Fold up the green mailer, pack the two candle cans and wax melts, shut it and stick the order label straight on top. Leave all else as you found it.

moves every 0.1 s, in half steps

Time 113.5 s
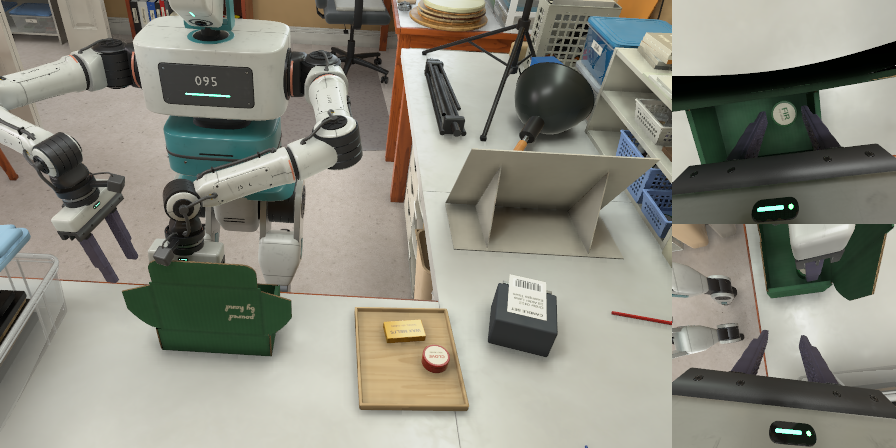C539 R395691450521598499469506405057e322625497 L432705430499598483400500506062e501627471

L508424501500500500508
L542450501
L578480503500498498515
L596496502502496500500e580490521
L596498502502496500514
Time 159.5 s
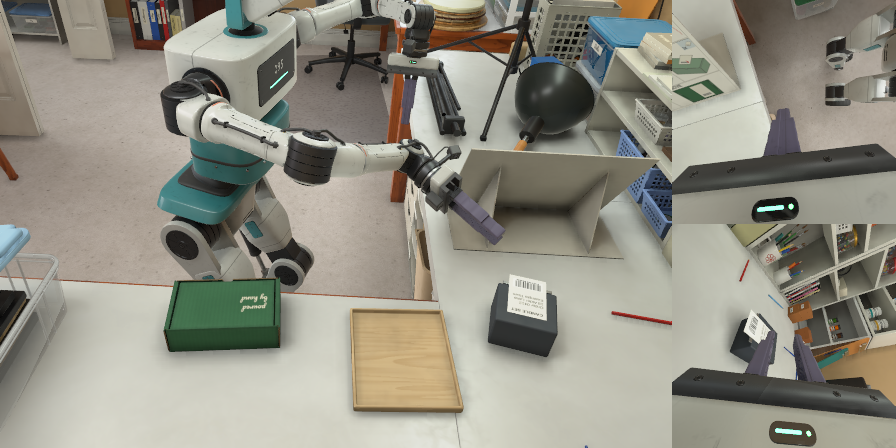C539 R586674461567528431481417447035e489629460 L550672578495597474402500521000e526618664

hold
R514532503492498503497
R526564508485496505500
R531580510483494506500
R531576510483494506500
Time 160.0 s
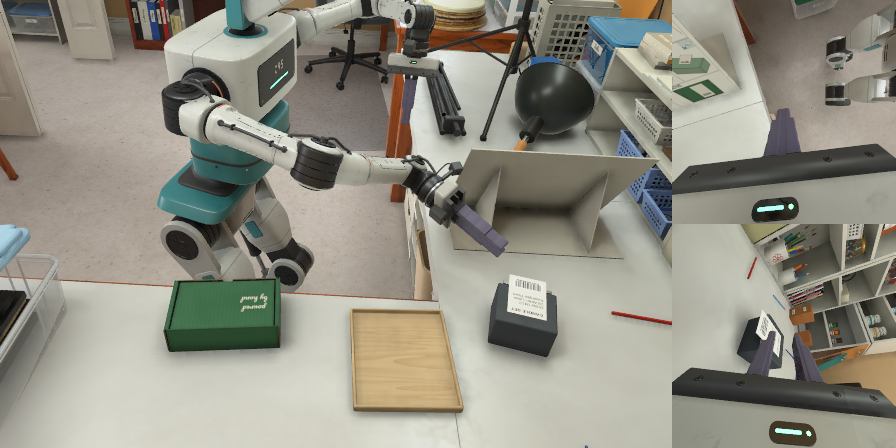C539 R591685462568524431485412454032e492637467 L550672578495597474402500521000e526618664

R530570506483494506500e519548553
R530560502487496505500e514542550
R528538490491496503500e508532535
R526518478494498502497e503520520
R524510472496500501500e502514516
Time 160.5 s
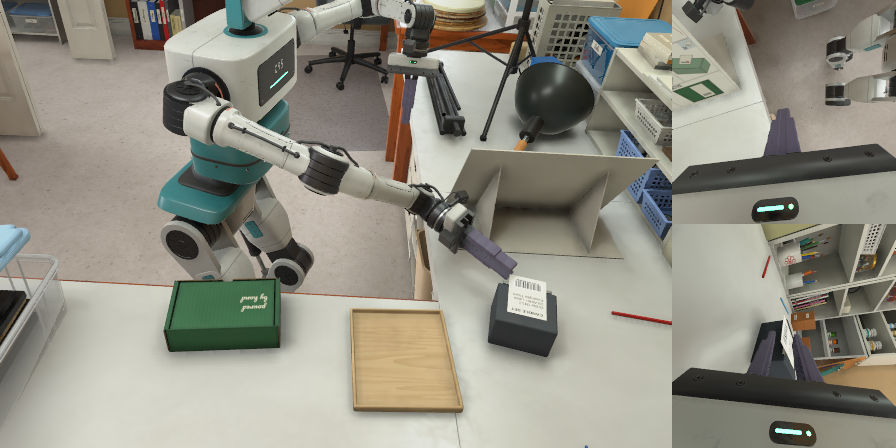C539 R599698460569519430489407464032e495647478 L550672578495597474402500521000e526618664

R524510477e502514518
R514506486498498501500
R504500494
hold
R501500502500500500472
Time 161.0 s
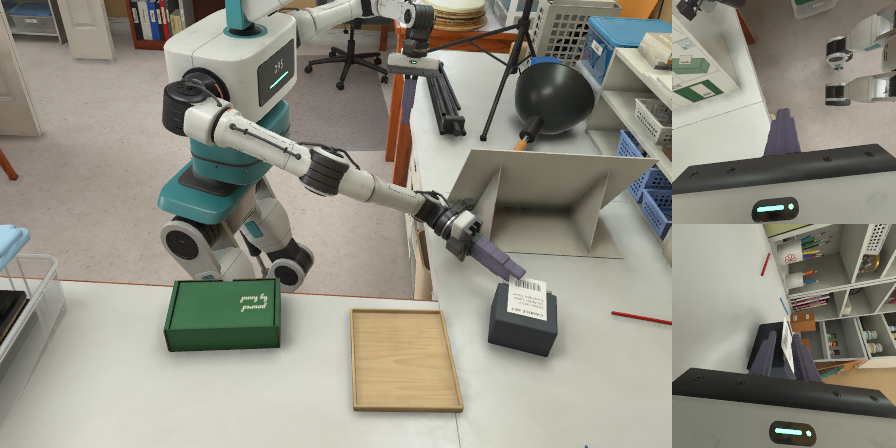C539 R602699457569518430490407466029e495649480 L550672578495597474402500521000e526618664

R501500502
hold
hold
hold
hold
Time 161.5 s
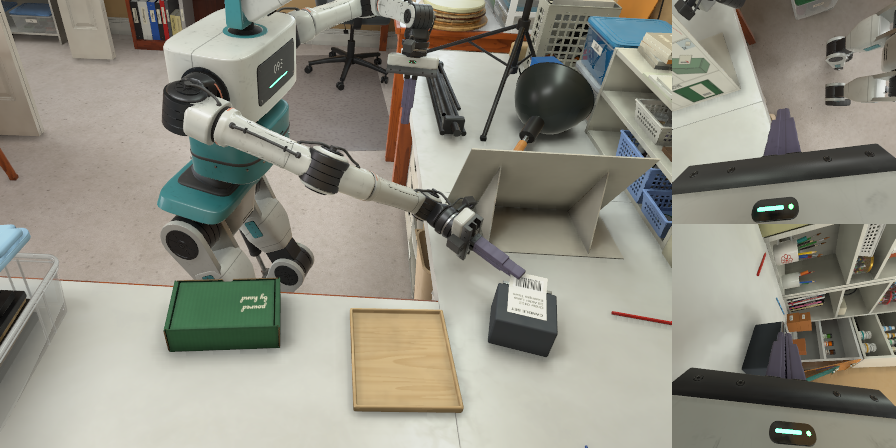C539 R602697457569516429489406468000e495649480 L550672578495597474402500521000e526618664

R505510515
R506496528
R498462535497498503500
R483424542487498507500
R473406520483502506500e500434470
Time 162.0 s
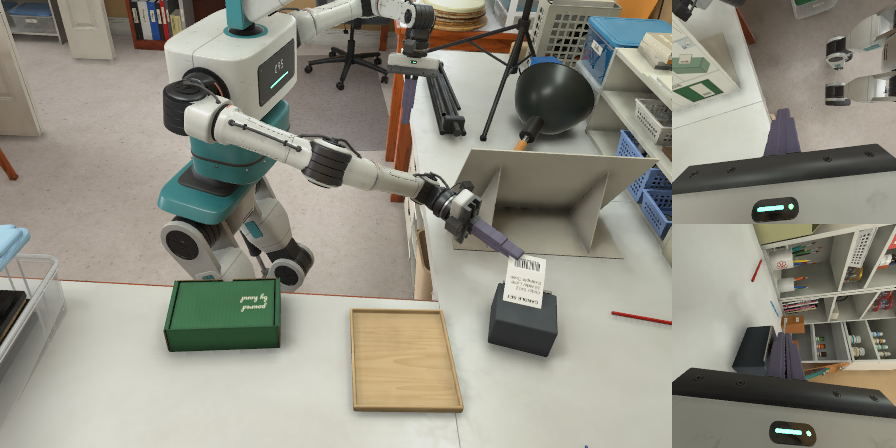C539 R600686463569514429492404473000e496643478 L550672578495597474402500521000e526618664

R473414514483502506500e501438478
R484446508489502504500
hold
R499498498497500499500
hold
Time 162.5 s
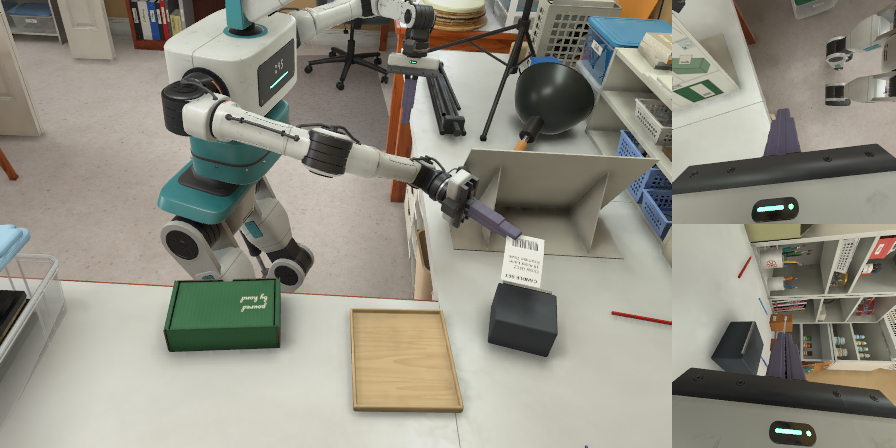C539 R597677465568511428494402480000e496635475 L550672578495597474402500521000e526618664

hold
R500500500
hold
R488480496
R467446484
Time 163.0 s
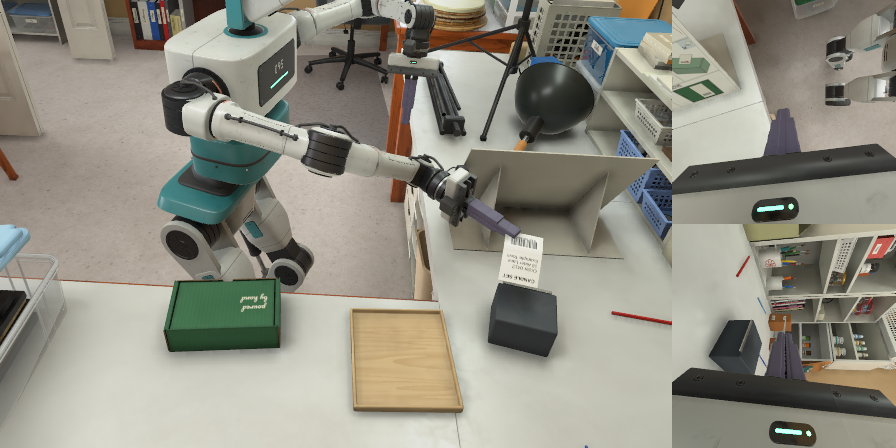C539 R596675464569510428494402480000e496634474 L550672578495597474402500521000e526618664

R465438481
R481468490
hold
R500500500
hold
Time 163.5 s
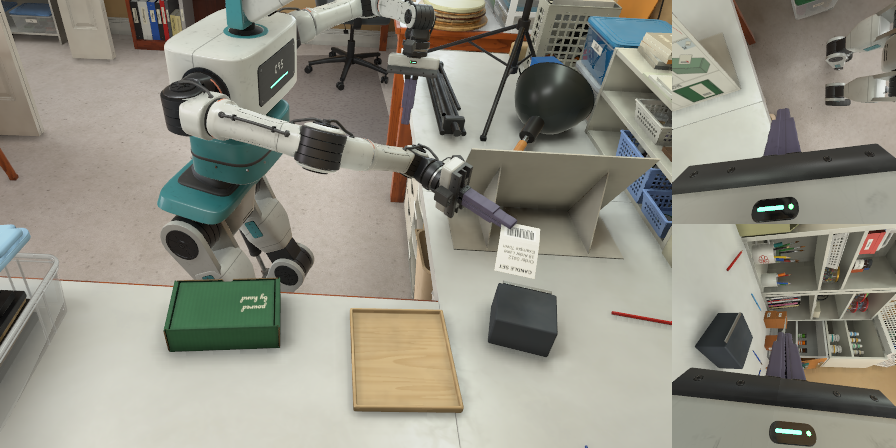C539 R591667462569510428494402480000e493628467 L550672578495597474402500521000e526618664

B500500498
B500500492
B500500482
B500500473
R499502496 L499500498 B500500464
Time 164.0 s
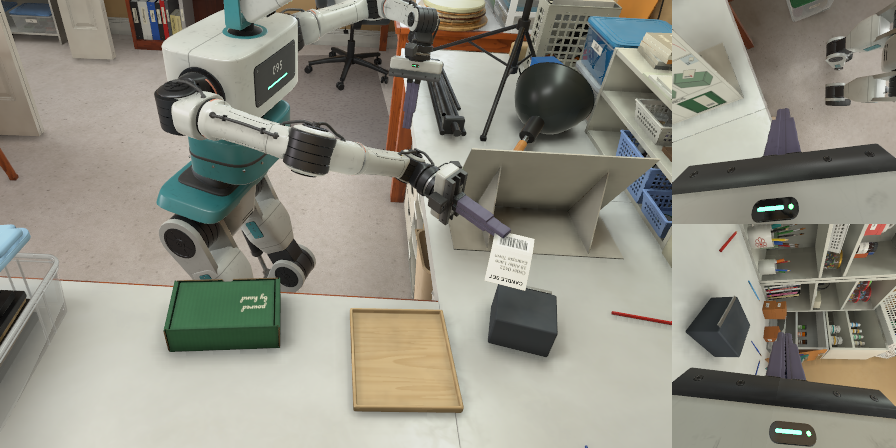C539 R585667452564510424492402481000e488628465 L550672570493597475404500527000e531618659

B500500456
R499500498 L499500498 B500500449
B500500442
R499500498 B500500436
R499500498500502500500 L501500497 B500500431
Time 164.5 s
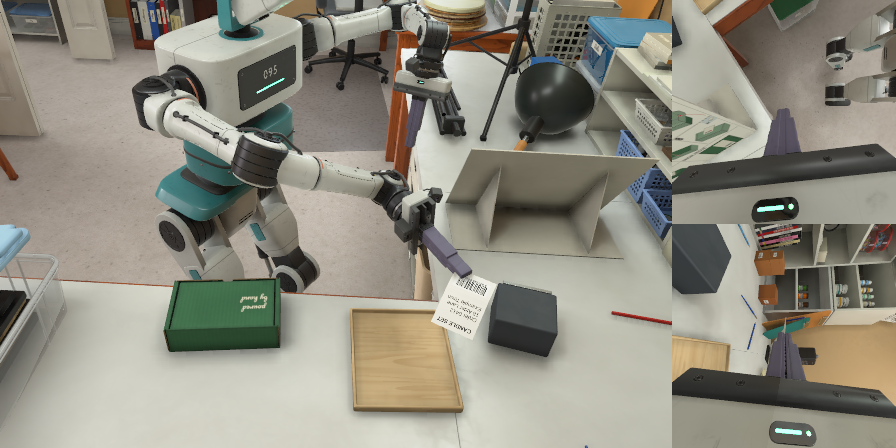C539 R556667422546510412488402483000e466628455 L549672545488597477412500547000e548618637

B500500427
B500500423
B500500421
R499500499 B500500420
B500500420
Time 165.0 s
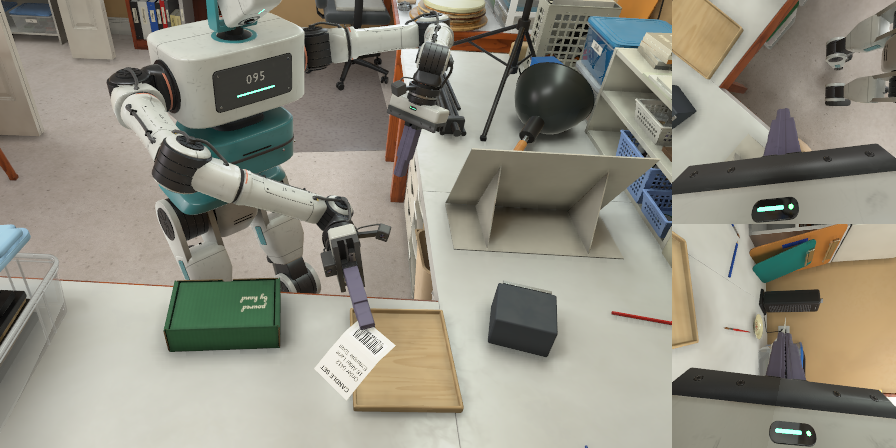C539 R508667391517510402484402487000e433628450 L538672511481597482430500571000e564618600

B500500420
B500500422
B500500426
B500500430
B500500435
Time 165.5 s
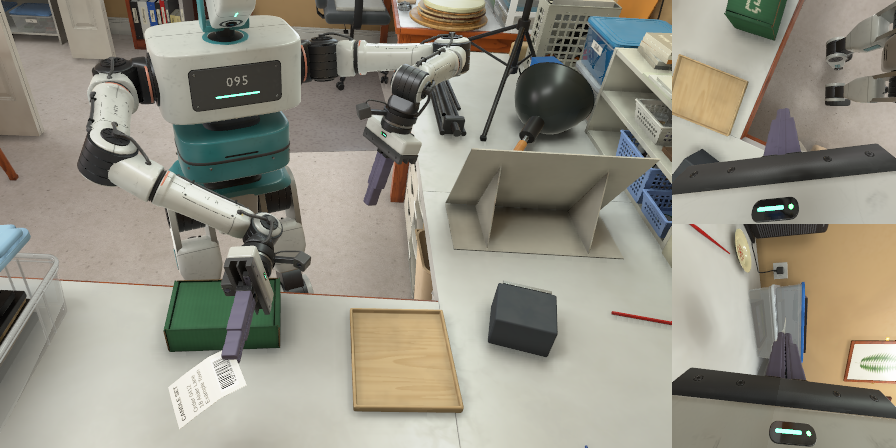C539 R456667377489510401481402492000e400628455 L518672483477597488453500588000e569618561

B500500441
R502500501 B500500448
L501500502 B500500455
B500500463
R502500500 B500500472
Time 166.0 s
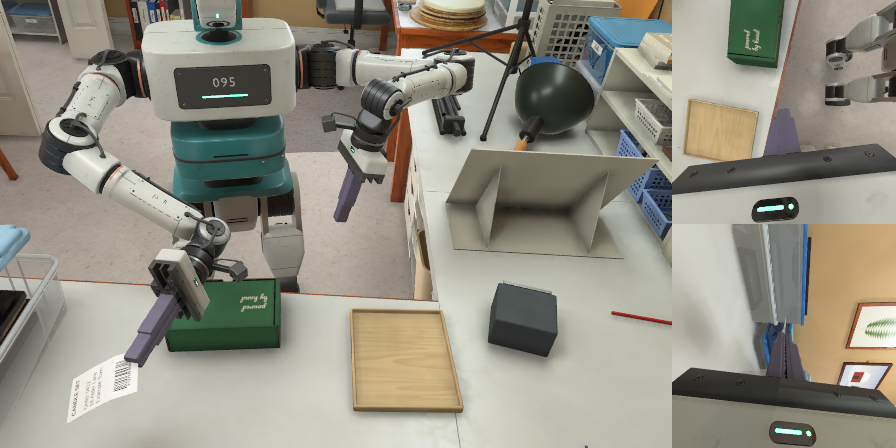C539 R423667376471510405480402496000e380628463 L503672470475597492469500595000e566618535

B500500481
L502500500 B500500490
R504500501
hold
hold
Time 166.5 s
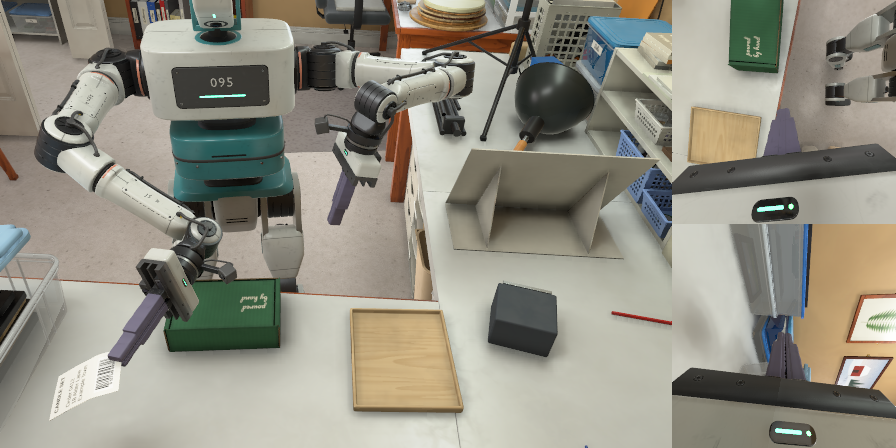C539 R419667376469510406480402496000e377628465 L501672468475597492472500596000e565618530

hold
hold
R506500525500486500500
R512500551500470500500
R513500559500466500500
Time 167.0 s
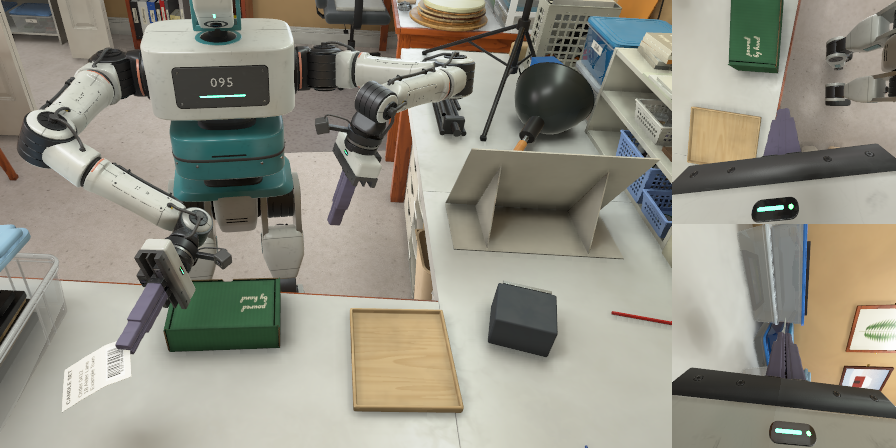C539 R421667383482510402480402493000e370626465 L501672468475597492472500596000e565618531

R515502559500466502500
R515506559500466502500e442480511
R515506559502466500500e443478513
R515508559502466500500e437490516
R515508559500466500500e432510520
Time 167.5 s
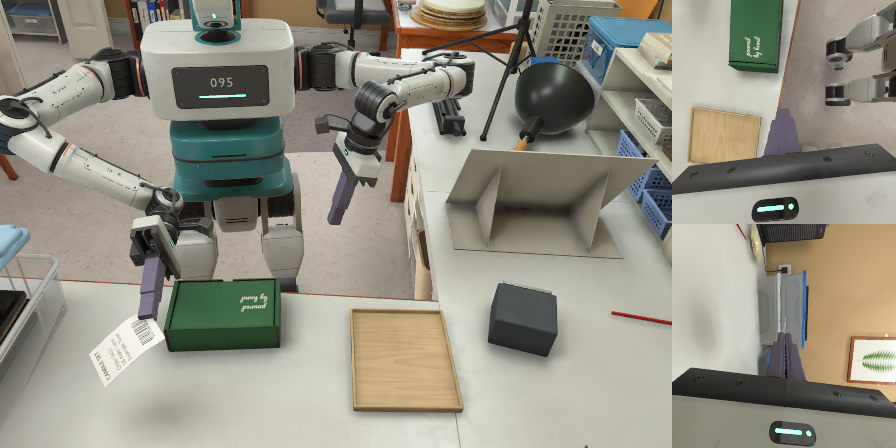C539 R425669400514511402485402487000e353621469 L501672468475596492472500596000e565618531

R515510559500466500500e430516523
R515508559500464500500e424522531 L499502496
R515508559500464502500e428530535 L487512480500504500500
R515508559500466500500e429528537 L476524462500508500500
R515510557500466500500 L471528453500510500500
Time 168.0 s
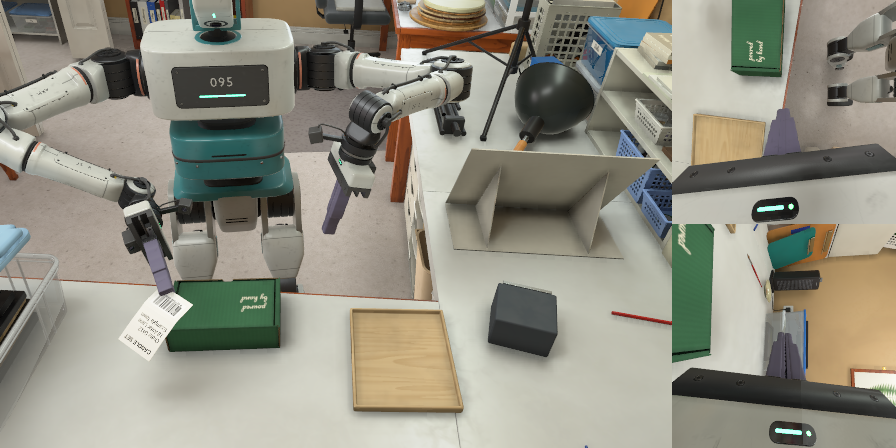C539 R429672416545512411490402482000e334628477 L497676463475597494475500597000e563618526

R515510559500464500500 L469528451500510500500
R515510559500464500500e442518546 L469528451500508500500e483504469
R515510559500466500500 L471528451498508500500e467506452
R515512559500466500500 L469528451498510498500
R517514559500464502500 L469530453500510498500
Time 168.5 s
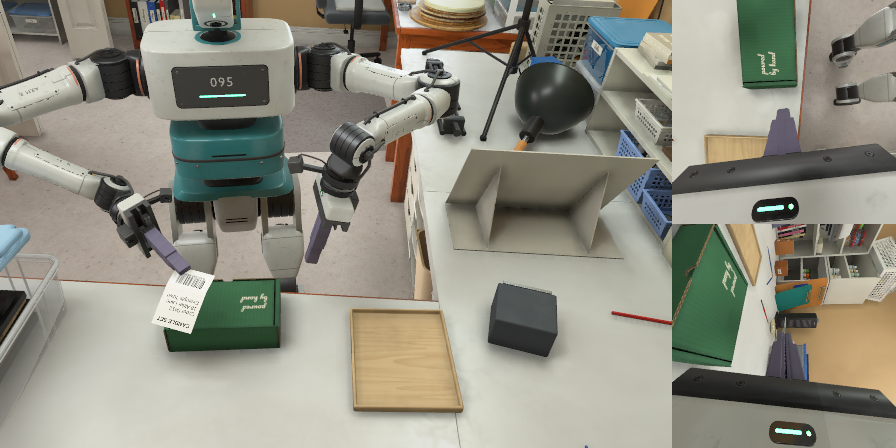C539 R433674433571512431497402480000e321631488 L489683449475597497485500599000e553620512

R515518559502464502500 L471528453500510500500
R513518557502466500500 L471526451498510502500
R513526545500472498500 L471528451498508500500
R513536532501478496500 L473526455498508500500
R512540526501482496500 L482516473
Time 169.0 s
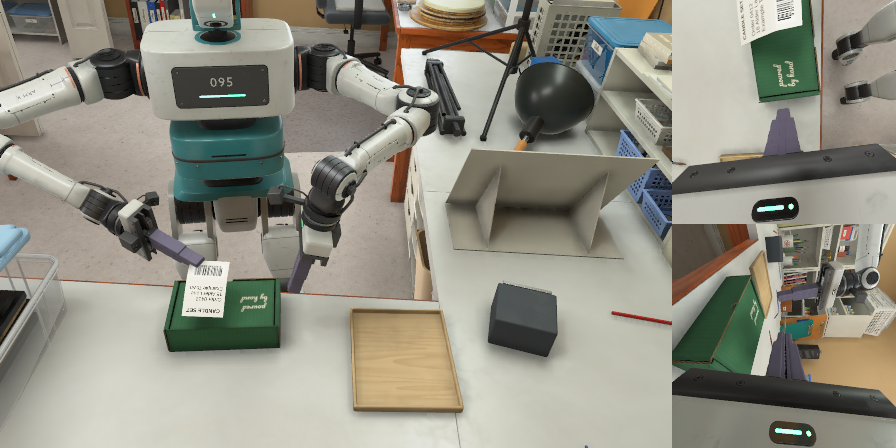C539 R437682445587512451501402479000e315636494 L481691437474597499493499600000e542625500

R510534524499484496500
R508520515500488498500 L502500498
hold
hold
hold
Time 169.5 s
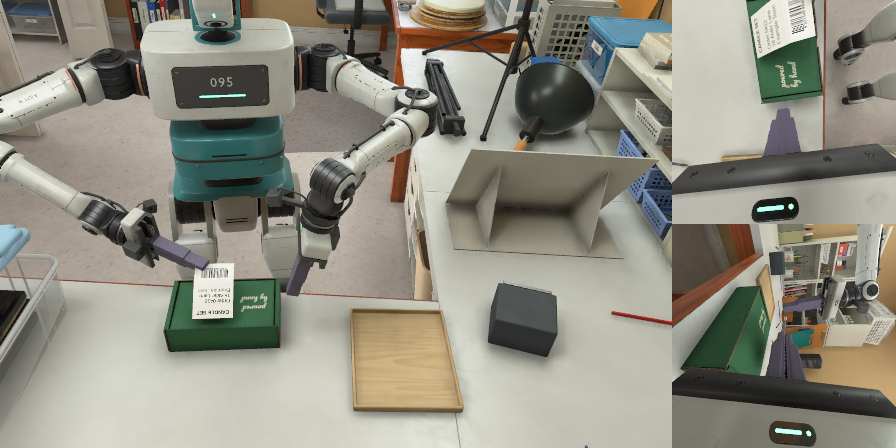C539 R438686447590511457502402479000e316638494 L481691436474597498493500600000e541625499

hold
hold
R500500502
hold
hold
hold
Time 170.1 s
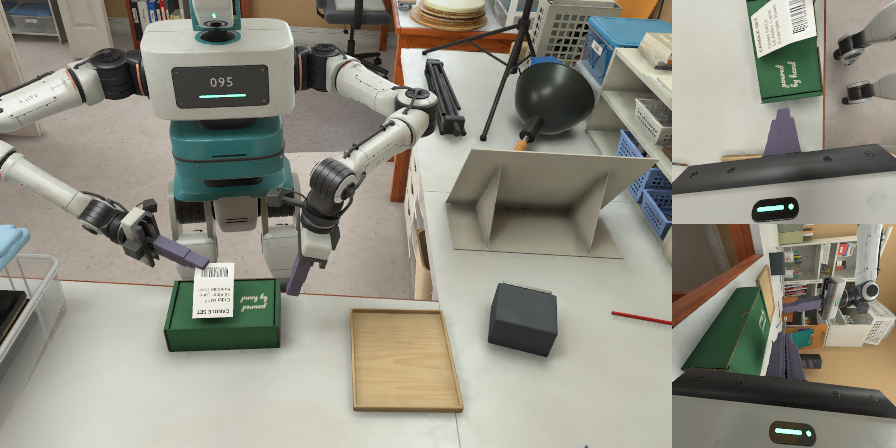C539 R438686448590511457502402479000e316638494 L481691436474597498493500600000e541625499

R500520500500504500500e509508491 L461496492
R498538502502506500500e510512489 L424490484
R497534504506504499500 L408490481
R497520504510500500500 L412490482e435488465
R499514504514500502500 L412490482500502500500e430488469
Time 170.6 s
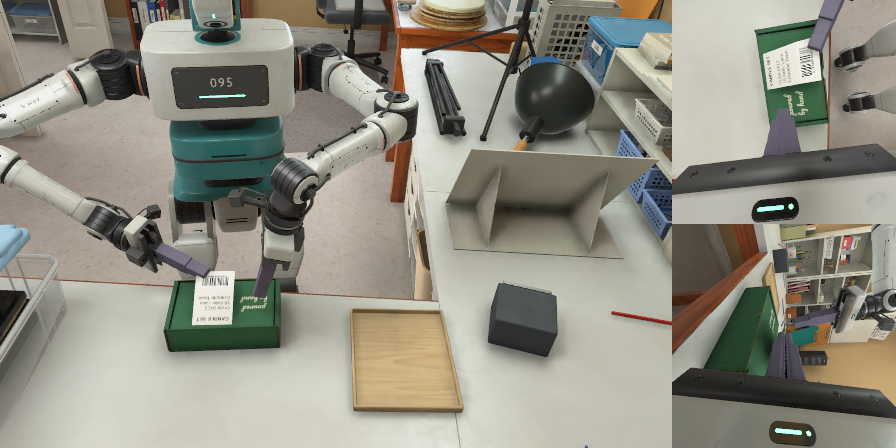C539 R438692448589512456501403475000e318641492 L463689433474597499493500600000e528623492

R499514504514500502500 L412488482e427492472
R499514504514500500500 L412490482e421496473
R499514504516500501500 L418494483e426500480
R500508502 L449518490e455508489
L482546497
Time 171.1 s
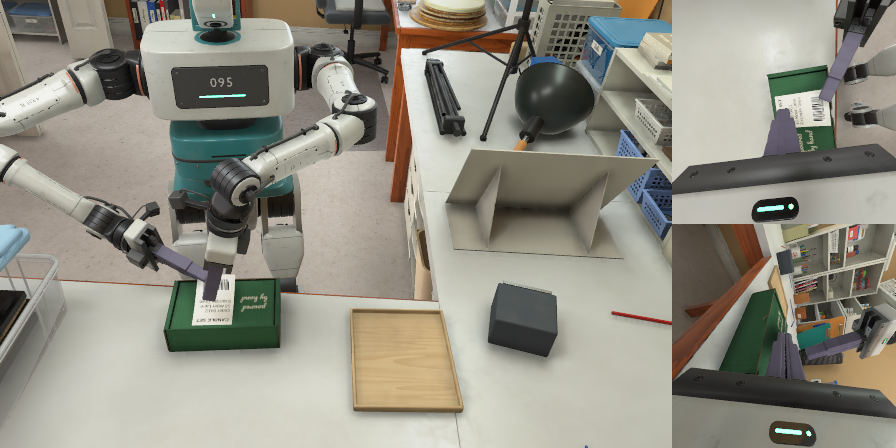C539 R437695449589518457501407463000e318640492 L442689428475597499494499600000e509623485

L500556502
L502556502
L502546502
L500534500
L500518500
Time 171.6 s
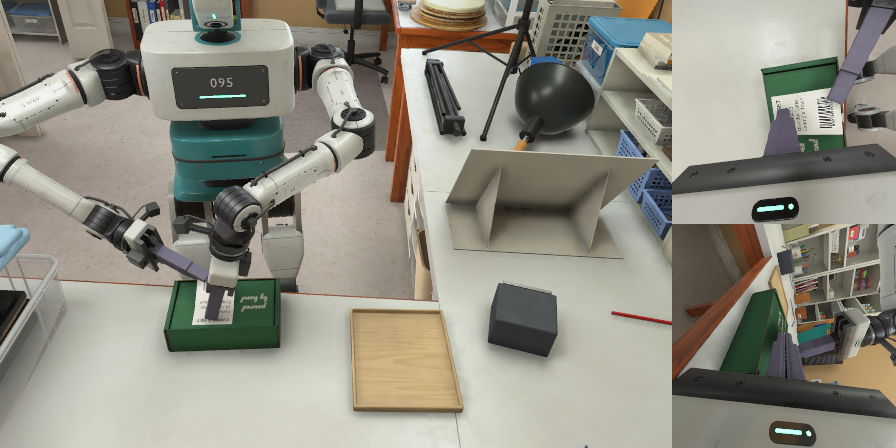C539 R437696449589519457502407463000e318640492 L442701429474597499494500600000e509630485

hold
hold
R502500502502500500513
R502498502
hold
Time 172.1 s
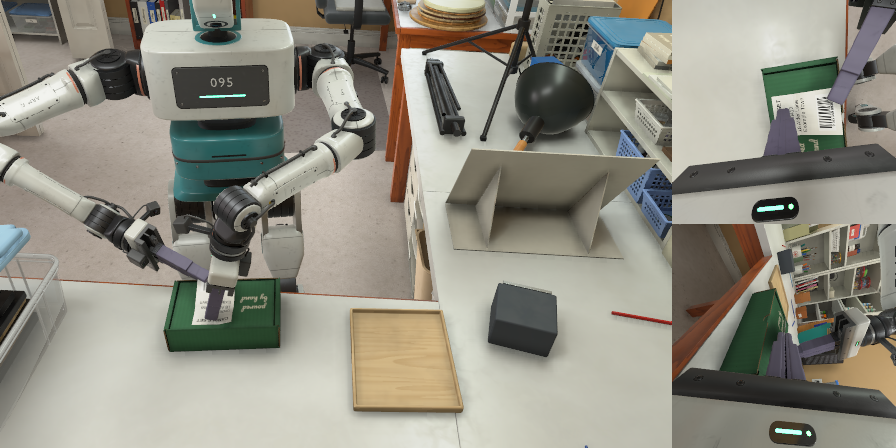C539 R438695449588519457502407462006e318640492 L442701429474597499494500600000e509630485

R497498504
R486498514498500500500
R473498528
R468498535498500500500
R467498539496500499517e469502546
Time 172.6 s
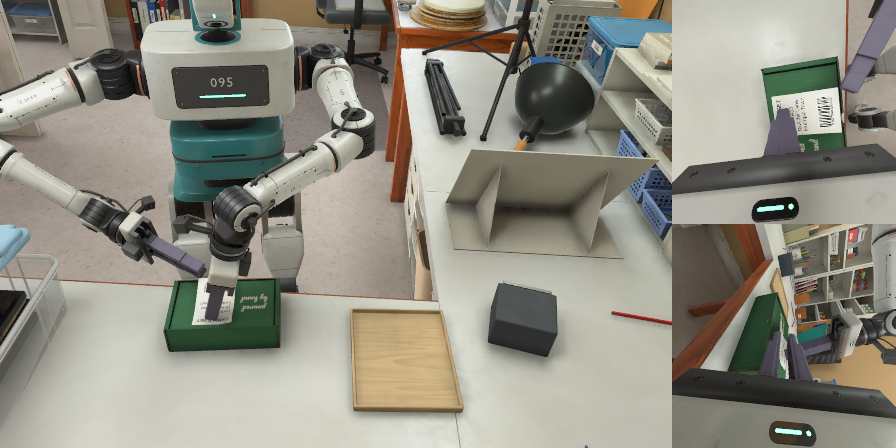C539 R433695455588518457502407464013e313639498 L442701429474597498494500600000e509630485

R459490552490498498500e462500561
R453478566484498499531e458492574
R454468574482500499500e459484581
R463466569480500499500e466484578
R479478541
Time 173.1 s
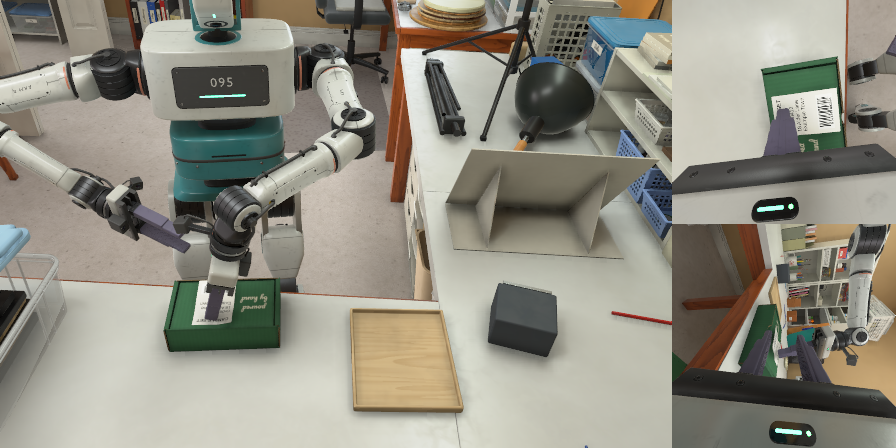C539 R421688473588512455502403477044e302637518 L442701429474597498494500600000e509630485

R494492513496498497500
hold
hold
R500502498500500500500
hold
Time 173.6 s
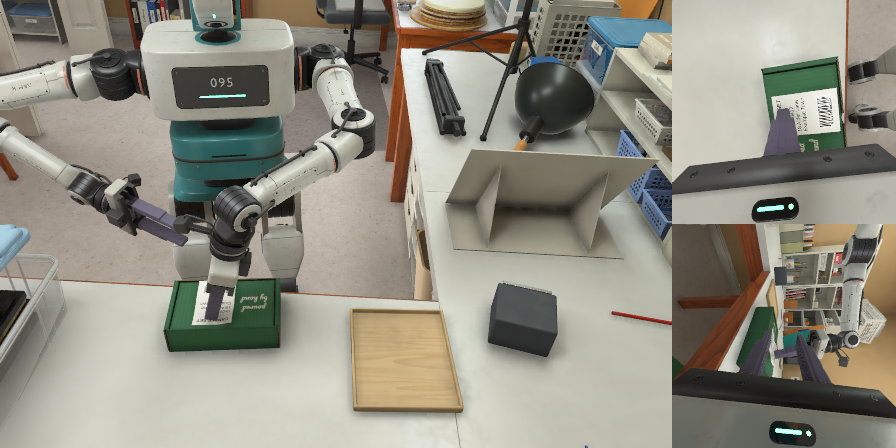C539 R420687474589510455501402479044e302636520 L442701429474597498494500600000e509630485

L502506502
L501496508
L500492526
L496492550
L496502552e537490510
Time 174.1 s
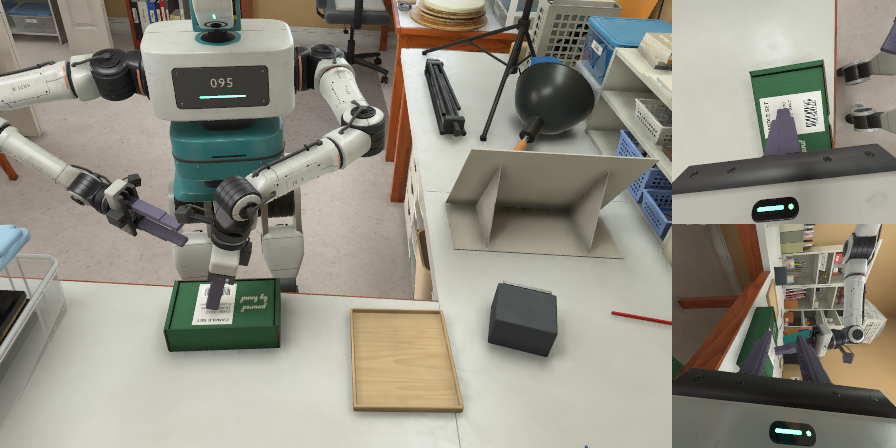C539 R420687474589510455501402479044e302636520 L441700436474597498494500600000e514629486

L499516530e517498505
L500520510
hold
L499506506
L500496512
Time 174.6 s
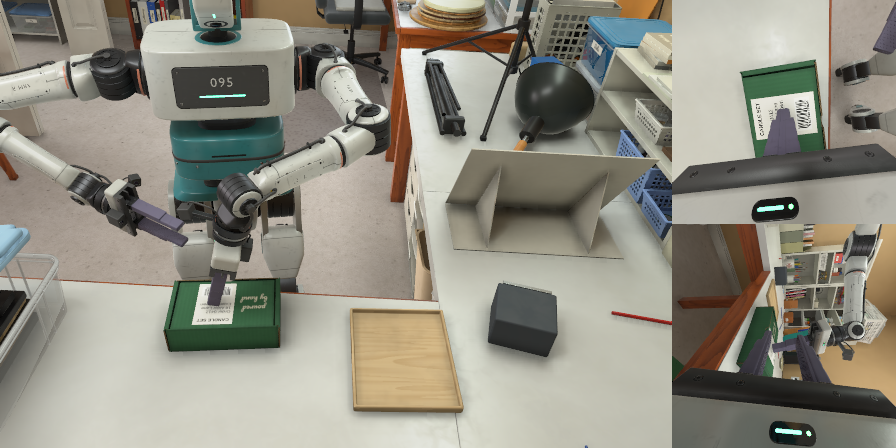C539 R420688474589510455501402479044e302636519 L441701439474597498494500600000e517628487

L498490528
L497490546
L498502548
L500520528
L498522510
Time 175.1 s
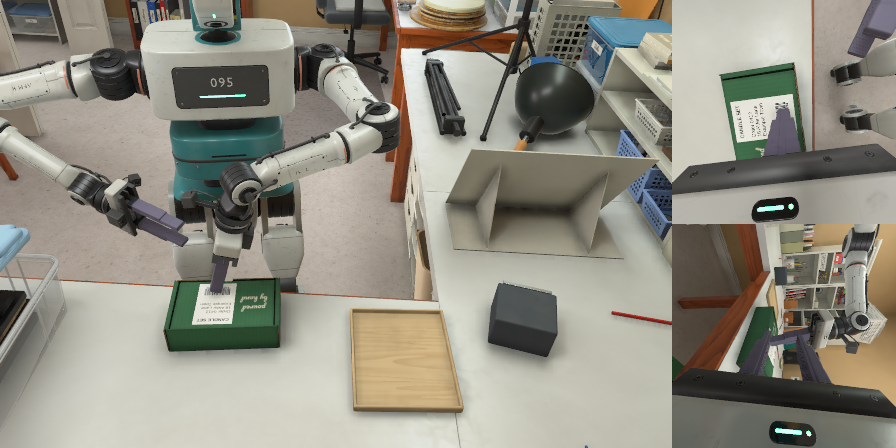C539 R420687474589510455501402479044e302636519 L441702448474597498494500600000e521628489

L500514502
L500502502e500496500
L500480502e498484500
L500468502e500482500
L500478500e504488503
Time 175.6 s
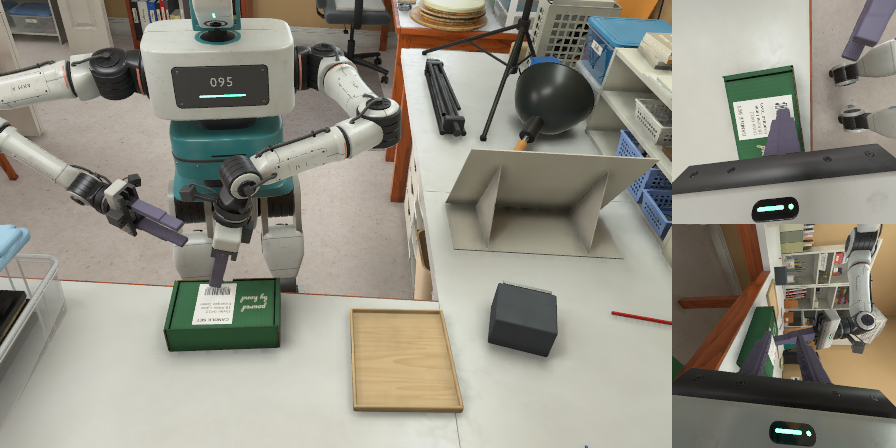C539 R420687474589510455501402479044e302636519 L441698448474597498494500600000e522626489

hold
hold
hold
hold
R472484496500500500505 L531476497500500500515
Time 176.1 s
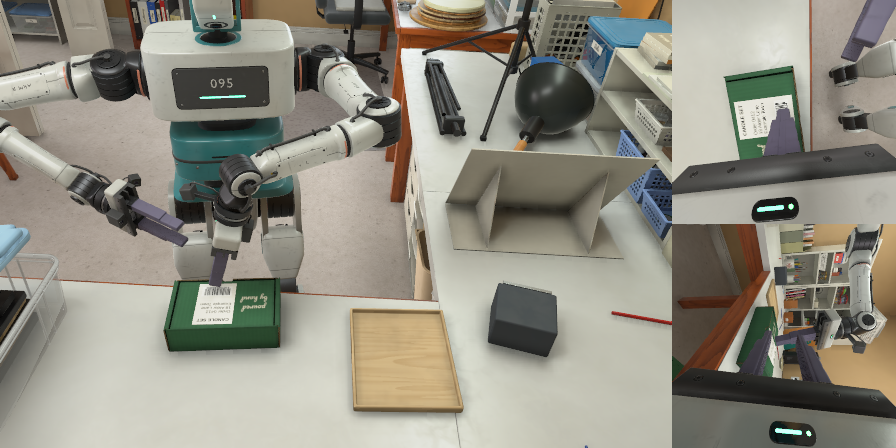C539 R420687474589510455501402479044e301636520 L441697448474597499494500600000e522625489

R443468489500500500510 L564450494500500500530
R433460489 L578438496
R433462487500500500506 L578444496500500500540
R431464487 L576444494500500500526e546472530
R437466490 L576444494500500498520
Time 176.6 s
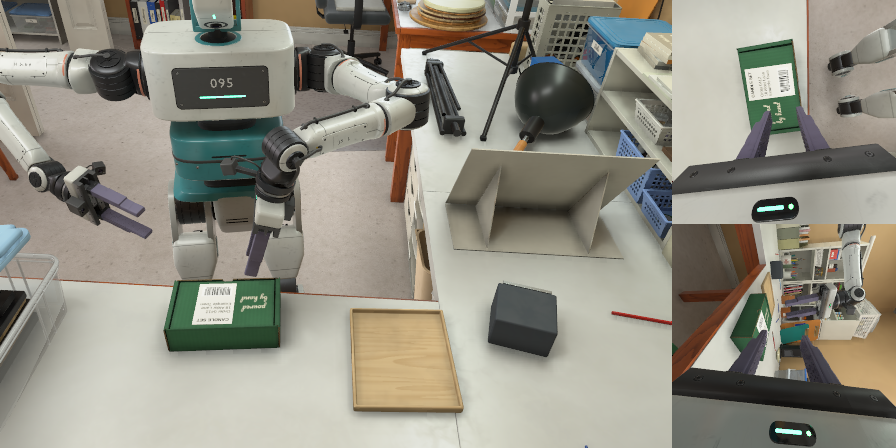C539 R401677471589511455501402479061e298626542 L462681446474596498494501600055e536619496

R462478496 L574444495
R488494498 L570448495
L543468495502500500500
L514490498
hold
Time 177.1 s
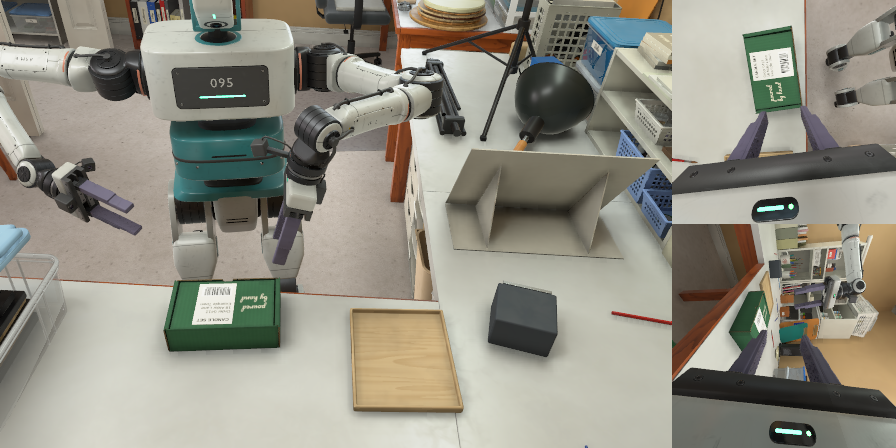C539 R398675470589510455501402479061e298623546 L474672446474596499494500600060e542616502

hold
hold
hold
hold
hold
